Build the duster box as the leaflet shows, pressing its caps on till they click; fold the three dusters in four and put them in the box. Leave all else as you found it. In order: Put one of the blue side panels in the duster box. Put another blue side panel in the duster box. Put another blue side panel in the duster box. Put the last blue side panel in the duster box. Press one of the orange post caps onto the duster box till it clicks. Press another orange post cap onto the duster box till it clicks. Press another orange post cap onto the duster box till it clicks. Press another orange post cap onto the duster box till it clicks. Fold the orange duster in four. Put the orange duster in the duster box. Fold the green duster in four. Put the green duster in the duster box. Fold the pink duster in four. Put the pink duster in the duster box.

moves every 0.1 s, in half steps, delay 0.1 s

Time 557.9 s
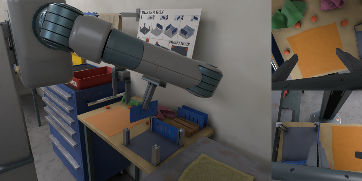C522 R509611463467591475440501580002e552552397 L479620513500600500557500418128e427549579

R481512494499482503500e500492522
R489514495500490500500
R493512497500496500500
R496508498
R497504499
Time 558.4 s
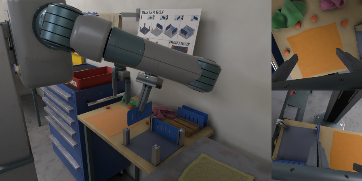C522 R505613462470591470430500571002e552550401 L479620513500600500557500418128e427549579

hold
hold
R499498498
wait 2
R499500498
R499502498
R499508498
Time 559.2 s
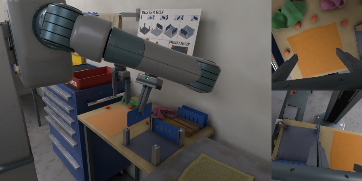C522 R505614461470591470430500571002e552550401 L479620513500600500558500418128e427549579

R499512498
R498514497
R498516497
R499518498
R497522499
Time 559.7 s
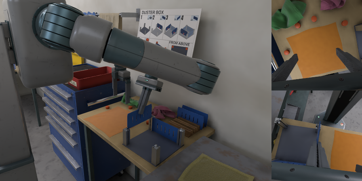C522 R505617461470591470430500571002e552552401 L479620513500600500558500418128e427549579

R497526499
R497530499
R499532498
R499534498
R499534498
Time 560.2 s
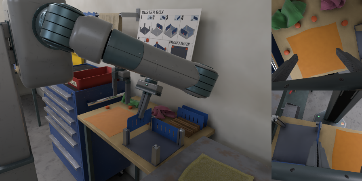C522 R505623461470591470430500571002e550555401 L479620513500600500558500418128e427549579

R497536499
R497536499
R497534499
R499530498
R499526498
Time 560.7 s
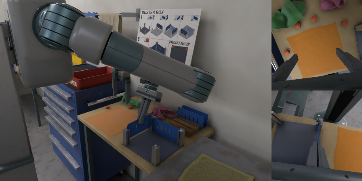C522 R505631461470591470430500571002e549559401 L479620513500600500557500418128e427549579

R499520498
R499516498
R499510498
R499506498
hold
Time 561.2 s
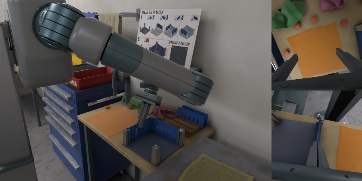C522 R505635461470591470430500571002e548561400 L479620513500600500557500418128e427549579

hold
R497500499500500500510
R497500499500500500504
hold
hold
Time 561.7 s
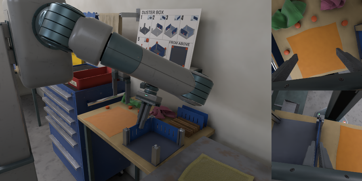C522 R505636461470591470430500571007e548561400 L479620513500600500557500418128e427549579

R499498498500500500508
hold
hold
hold
R499498498500500500508
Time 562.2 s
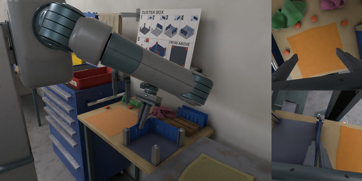C522 R505636461470591470430500571011e548561400 L479620513500600500557500418128e427549579

R500496500
R500492500500500500503
R503482505
R508468509
R515454514500502500500
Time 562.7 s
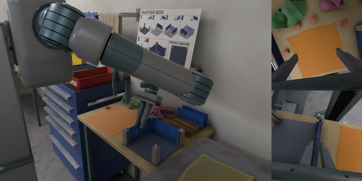C522 R506635461470591470430500571022e548561401 L479620513500600500557500418128e427549579

R520448515500506500500
R527454515500514500500
R534468511500524500500
R539480507500534500500
R543488507500540500500
